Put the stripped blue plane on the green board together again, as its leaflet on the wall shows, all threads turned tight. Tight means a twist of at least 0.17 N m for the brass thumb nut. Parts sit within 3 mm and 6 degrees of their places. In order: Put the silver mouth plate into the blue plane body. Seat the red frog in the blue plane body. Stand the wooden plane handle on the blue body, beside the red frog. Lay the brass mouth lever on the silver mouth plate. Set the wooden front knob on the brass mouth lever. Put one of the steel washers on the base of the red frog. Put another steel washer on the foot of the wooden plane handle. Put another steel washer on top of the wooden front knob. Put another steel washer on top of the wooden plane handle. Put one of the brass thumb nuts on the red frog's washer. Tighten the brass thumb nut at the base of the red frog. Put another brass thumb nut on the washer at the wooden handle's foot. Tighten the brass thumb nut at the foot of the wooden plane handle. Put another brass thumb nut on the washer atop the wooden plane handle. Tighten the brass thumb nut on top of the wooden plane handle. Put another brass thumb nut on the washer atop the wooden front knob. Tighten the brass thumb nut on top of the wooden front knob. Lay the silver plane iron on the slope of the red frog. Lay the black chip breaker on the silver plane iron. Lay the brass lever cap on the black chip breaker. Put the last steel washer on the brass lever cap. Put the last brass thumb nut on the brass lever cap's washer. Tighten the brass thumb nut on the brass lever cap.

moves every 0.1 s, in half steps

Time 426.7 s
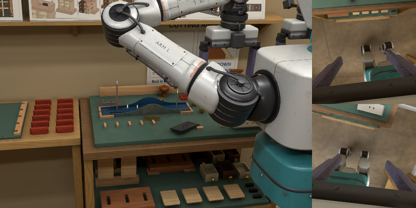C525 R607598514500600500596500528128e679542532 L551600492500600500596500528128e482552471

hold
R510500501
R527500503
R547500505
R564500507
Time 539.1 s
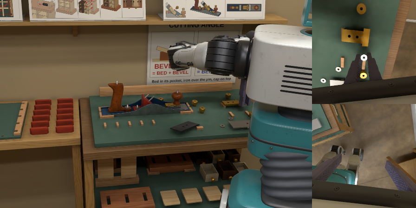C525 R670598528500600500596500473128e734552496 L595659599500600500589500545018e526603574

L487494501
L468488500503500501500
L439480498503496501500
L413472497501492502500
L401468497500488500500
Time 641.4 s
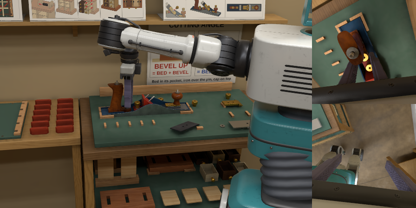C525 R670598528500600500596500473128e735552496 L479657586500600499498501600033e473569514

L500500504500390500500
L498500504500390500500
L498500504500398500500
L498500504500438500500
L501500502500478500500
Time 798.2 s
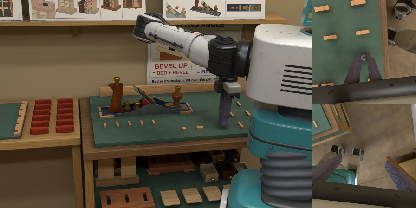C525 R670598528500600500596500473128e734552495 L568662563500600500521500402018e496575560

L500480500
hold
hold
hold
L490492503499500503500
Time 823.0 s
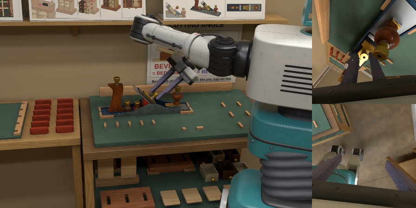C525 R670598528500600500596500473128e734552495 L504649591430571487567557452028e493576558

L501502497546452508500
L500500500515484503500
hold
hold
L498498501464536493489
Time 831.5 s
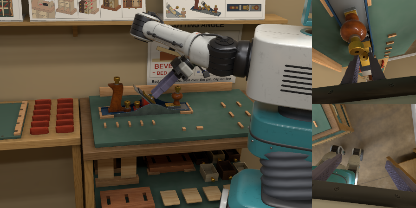C525 R670598528500600500596500473128e734552495 L503649592431571487521502402027e494574558

L501500495581416516500e500506500
L502502496581416516500
L502504496581418516500
L501502497570430513490
L500500500513488502500e504496502
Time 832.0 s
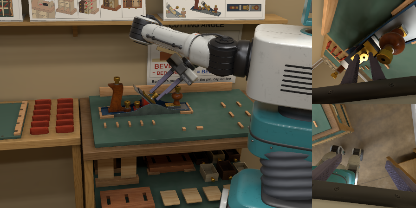C525 R670598528500600500596500473128e734552495 L503649591431571487570563467027e493576558

L498498501450550490500
L498496504423576487500
L498496504420582486500
L499496505419584484500
L499498505419584484500
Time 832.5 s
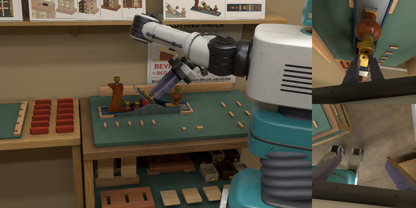C525 R670598528500600500596500473128e735552495 L503649591431571486532512406023e493575558

L499498505419582484500e508488507
L499498505419582484500
L500500504420584486500
L500500504433572488510
L499498503489512497504
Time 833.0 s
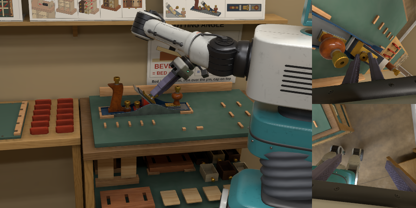C525 R670598528500600500596500473128e734552495 L503649592430571486459445427023e495573559

L499496498549450509500e499498498
L499496498576422516500
L500500496582418517500
L499502494581418516500
L501500495581418516500
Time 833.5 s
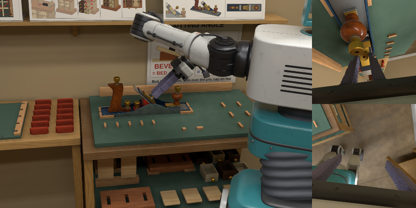C525 R670598528500600500596500473128e734552495 L503649591431571487521502402027e494574558

L502500496581416516500
L502502496581418516500e500504500
L502502496581418516500
L503502498570428513490
L500502500513486502500
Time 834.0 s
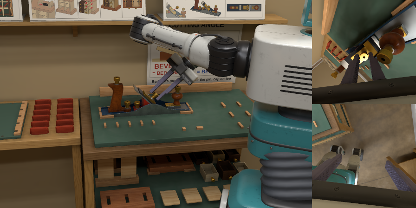C525 R670598528500600500596500473128e734552495 L503649590431571486570563467027e493576558

L497498502450550490500
L497498502422578485500e504486502
L496496505419582484500
L496496505419582484500
L496498505420584486500
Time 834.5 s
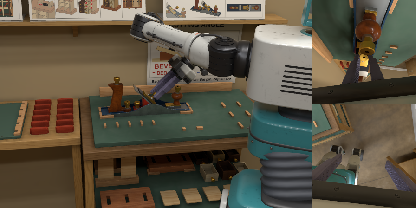C525 R670598528500600500596500473128e734552495 L503649591431571486532512406023e494574558

L499498505420584486500
L499498505420582486500
L499500505419582484500e505490504
L499500505430572487510
L499498503490514499504
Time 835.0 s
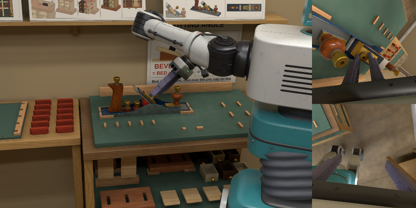C525 R670598528500600500596500473128e734552495 L503649592431571486459445428023e495573559

L497496499550450510500
L498496497576422516500e495502496
L500500496581418516500
L501500497581418516500
L500500496581416516500
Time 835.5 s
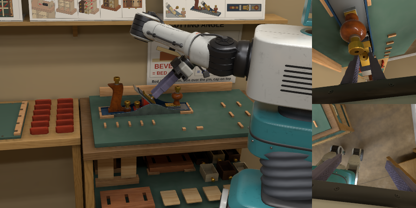C525 R670598528500600500596500473128e734552495 L503649592431571486521502402027e493574558

L501502495581416516500e500506500
L502502496581418516500
L503502498581418516500
L503502498575424514500
L502502499547452510500
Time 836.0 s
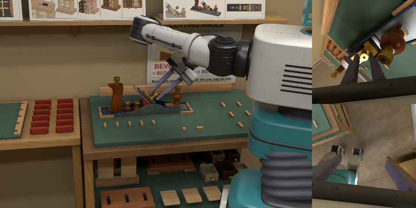C525 R670598528500600500596500473128e734552495 L503649591431571487571564469027e493576558

hold
hold
hold
L498498501465534492490e504492502
L498498501430570487500
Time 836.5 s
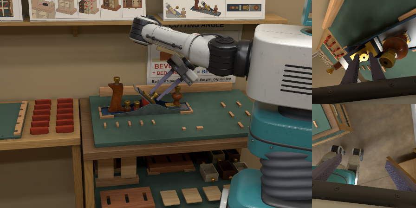C525 R670598528500600500596500473128e735552495 L503649591431571486570562465027e493576558

L497498502419582484500
L498498504419582484500
L498498504419582484500e504488502
L499498505419584484500
L499498505419584484500
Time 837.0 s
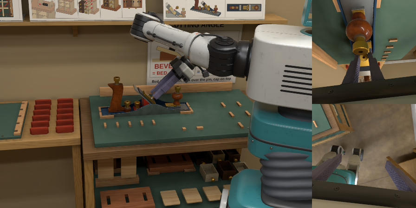C525 R670598528500600500596500473128e734552495 L503649591431571486516496401023e494574558

L499500505422582485500
L500500504422582485500e508488507
L500500504430572487510
L501498502487514498504
L499496498550450510500
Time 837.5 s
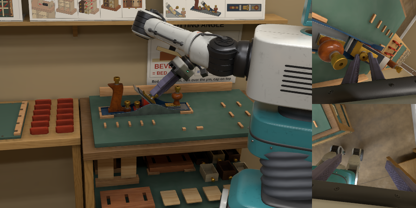C525 R670598528500600500596500473128e734552495 L503649592430570486462447424034e495572559

L500498496578422515500
L500500496581418516500
L500500496581418516500
L500500496581418516500e495506496
L501502495581418516500
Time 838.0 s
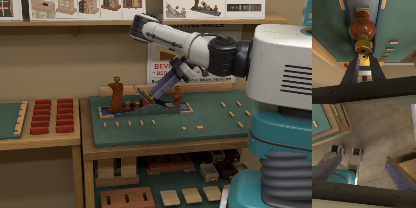C525 R670598528500600500596500473128e734552495 L503649591430571487536518408027e493575558

L502502496581418516500
L503502498581418516500e501504502
L503502498570428513490
L500502500513486502500
L497500502450550490500
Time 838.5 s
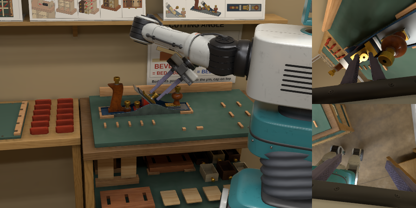C525 R670598528500600500596500473128e735552495 L503649591430571487570562463027e493576558

L497498502424578484500
L497498502419582484500e504490502
L496496505420582486500
L496498505420582486500
L499498505420584486500
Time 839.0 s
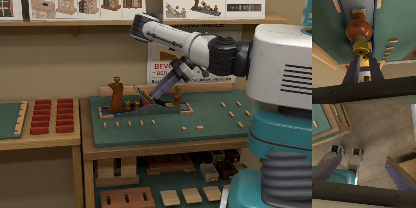C525 R670598528500600500596500473128e735552495 L503649591431571486517497401023e494574558

L499498505419584484500e508490507
L499500505419582484500
L499500505433572488510
L498498501488514500504
L497496499550450510500e499498498
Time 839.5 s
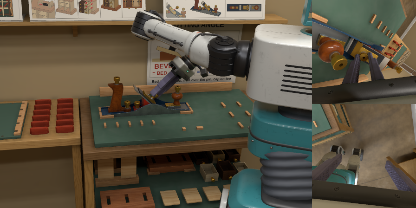C525 R670598528500600500596500473128e734552495 L503649592431571486461447424023e495573559

L496496498578422515500
L498496497582416517500
L500500496581416516500
L501502497581418516500
L502502496581418516500
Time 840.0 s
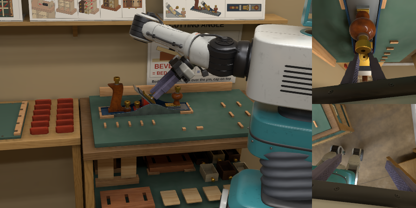C525 R670598528500600500596500473128e734552495 L502649591431571486529510405027e493575558

L504502495581418516500e500504500
L502502496581418516500
L503502498570428513490
L500500500511486503500
L497498502451550491500
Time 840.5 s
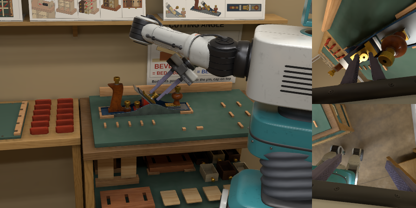C525 R670598528500600500596500473128e734552495 L503649590430571486570561462027e493576558

L497498502424578484500e504490502
L496496505419582484500
L496496505419582484500
L498498504420582486500
L499498505420582486500e505490504
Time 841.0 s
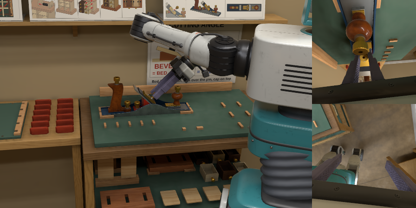C525 R670598528500600500596500473128e735552495 L503649591431571486517497401023e494574558

L499498505419584484500
L499500505419584484500
L500500504430572487510
L499498503483518498504e504490502
L497496499537462508500
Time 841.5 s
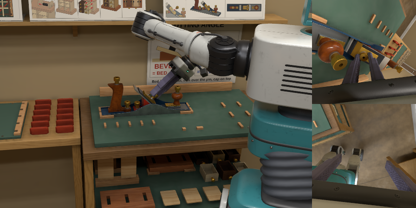C525 R670598528500600500596500473128e734552495 L503649592431571486460446426023e495572559

L497496499563438512500
L498498497568432514500
L500500496566432515500
L502500496565434513500
L501502495565434513500
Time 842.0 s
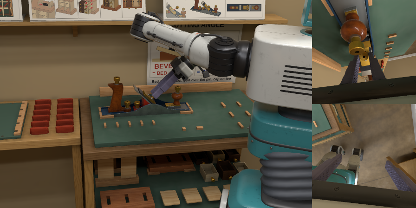C525 R670598528500600500596500473128e734552495 L503649591430571486520501402027e493574558

L501502497565432513500e496502498
L503504501565432513500
L505504504562438511500
L504504502538462506500
L501502502513486502500
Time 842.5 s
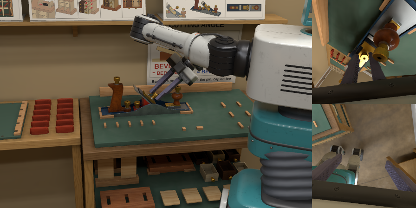C525 R670598528500600500596500473128e734552495 L503650591431571486563551441027e493576558

hold
hold
L500500500468534493485
L500500500437566488500e504490502
L500500500427576487500
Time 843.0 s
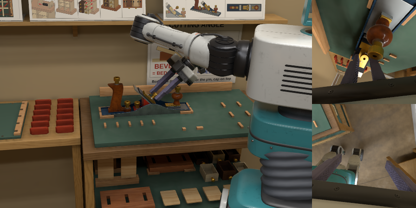C525 R670598528500600500596500473128e734552495 L503650592431571487548532419027e494575559

L500498500425576486500
L498498501425574486500
L498498501426576488500
L498498501426576488500e504486502
L498498501432570486500
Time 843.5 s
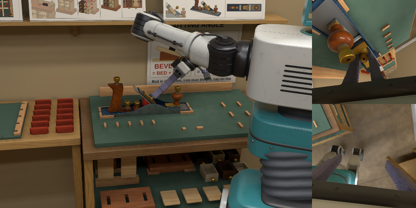C525 R670598528500600500596500473128e734552495 L503650591431571486480462410023e495573559

L500498500458544492500
hold
L500498500498502501500
hold
L498498501498502501500
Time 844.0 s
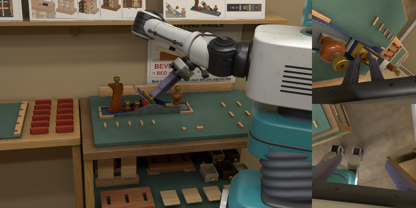C525 R670598528500600500596500473128e734552495 L503650591431571486461447424023e495572559

L498498501490512499500
L498498501482520497510
L500498500486516499505
L500498500498504501500
L500500500515484503500
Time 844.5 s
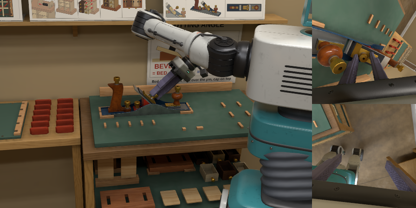C525 R670598528500600500596500473128e734552495 L503649591430571487455443431031e495572559

L500500500532466507500
L500500500539460507500
L501500502543456507500
L500500500557442511500
L500500500574426515500e500502500
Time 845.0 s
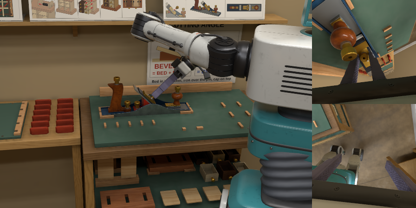C525 R670598528500600500596500473128e734552495 L503650591431571486500481402028e494574559

L500502500581418516500
L500500500581418516500
L499500498581418516500
L500500500570428513484
L500500500514484501500e504496502
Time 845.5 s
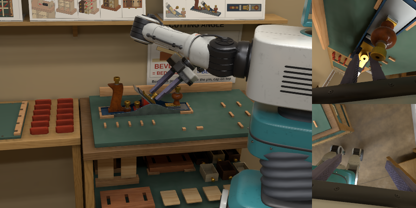C525 R670598528500600500596500473128e734552495 L503650592431571486559545434028e494576558

L500500500456544491500
L500500500430572487500
L500500500426576488500
L498500501427576487500
L498500501426576485500
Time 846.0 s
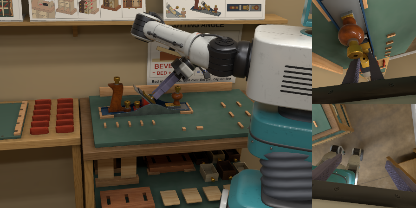C525 R670598528500600500596500473128e734552495 L503650591431571486502482402023e494574559

L498500501425576486500e504486502
L498500501430572487500
L498498501458544492500
L498498501487516498500
L500500500498504501500
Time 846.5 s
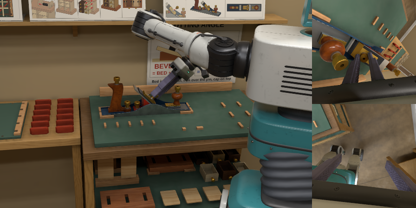C525 R670598528500600500596500473128e734552495 L503650591431571486462448424023e495572559

hold
L500500500497502499500
L500500500489512497500
L500500500480520498510
L500500500485514497505
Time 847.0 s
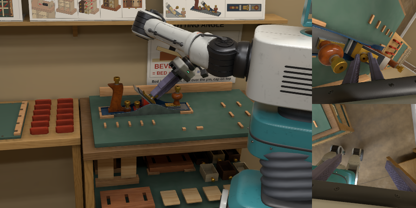C525 R670598528500600500596500473128e734552495 L503650592430570486454442433023e495572560

L500500500497502499500
L500500500515484503500
L500500500532468507500
L500500500539460507500
L500500500544456509500
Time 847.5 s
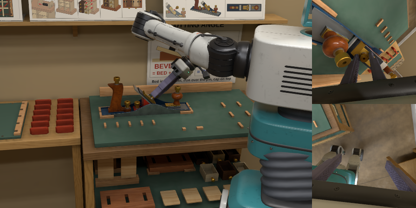C525 R670598528500600500596500473128e734552495 L503650592430571486475459412028e495573559

L500500500558442513500
L500500500573426513500e496504498
L500500500580418514500
L500500500581418516500
L499500498581418516500e499502498
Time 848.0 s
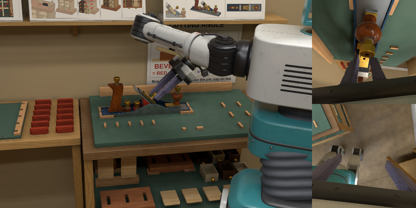C525 R670598528500600500596500473128e735552495 L503650592430571486544527415028e494575559

L500500500570428513484
L500500500515484503500
L500500500456544491500
L498498501430572487500
L498500501425578486500
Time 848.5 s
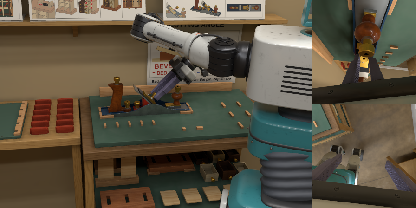C525 R670598528500600500596500473128e734552495 L503650591431571486531512406023e494575559

L498500501425578486500
L500500500425578486500e504486502
L500500500425578486500
L500500500430572487500
L500500500456544491500
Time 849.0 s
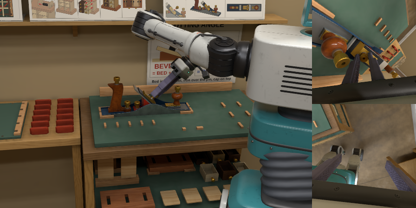C525 R670598528500600500596500473128e734552495 L503650592430571486464450421024e495572559

L500500500484516496500
hold
hold
L500500500488512500500
L500500500480522498510
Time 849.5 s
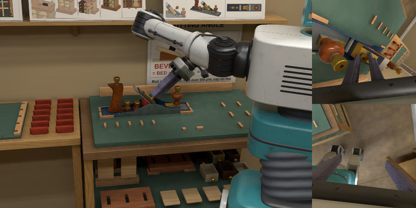C525 R670598528500600500596500473128e734552495 L503650592430570486457444429023e495572559

L502500499485516497505
L502500499496502498500
L500500500515484503500
L500500500532466507500
L500500500539460507500
